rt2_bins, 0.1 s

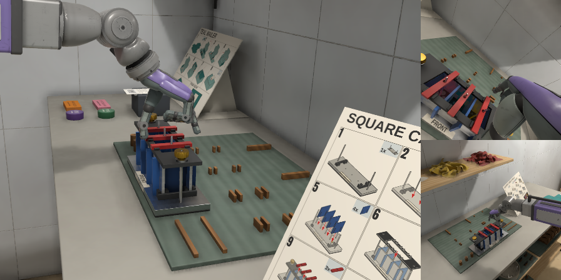R 679 28 948, -1 0 -100, 99 -12 -1, 61, tips 15 -7 122, 15 102 119, 7 36 86, -8 31 77, -18 32 70. Base. Camera 343 -800 1229, 43 84 -32, 90 -44 4

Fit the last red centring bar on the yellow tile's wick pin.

0 127 128 130 128 128 128 90 128 128 128 128 128 128 128 128 128 128 128 128 128 128 128 128 128 128
